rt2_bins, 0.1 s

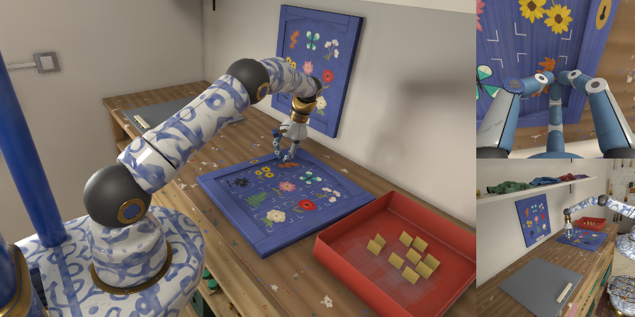R 641 159 44, -9 15 -98, 47 88 9, 7, tips 0 -11 147, 10 6 147, -10 5 147. Base. Camera -29 -462 593, 51 68 -53, 81 -59 3

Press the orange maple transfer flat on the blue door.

0 133 124 128 119 123 122 242 128 128 128 128 128 128 128 128 128 128 128 128
